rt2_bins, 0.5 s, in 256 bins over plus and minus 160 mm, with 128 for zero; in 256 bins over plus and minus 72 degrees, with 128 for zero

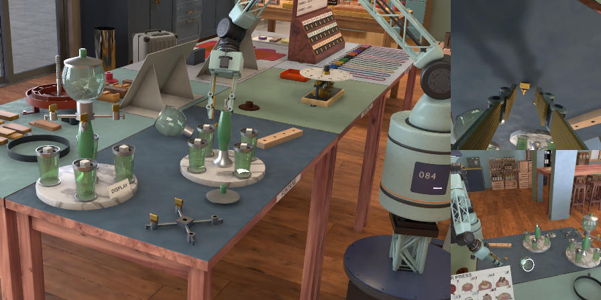R 43 -781 44, 55 -4 -83, 7 100 0, 43. Camera 2210 -547 738, -93 -9 -36, -11 99 5

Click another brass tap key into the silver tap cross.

0 119 127 130 124 91 128 188
